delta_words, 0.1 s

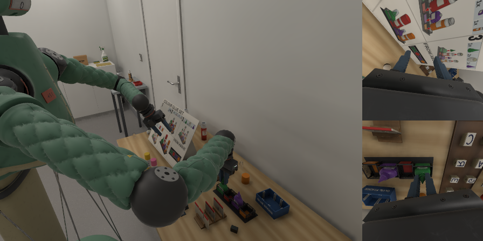R 146 683 768, 0 100 0, -68 0 74, 15. L -129 575 1056, 50 86 3, 84 -48 -25, 60. Base. Camera 756, -3 44 90, 100 7 0

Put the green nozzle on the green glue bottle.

R down 3 cw 6 close 7 L right 0 B500500500
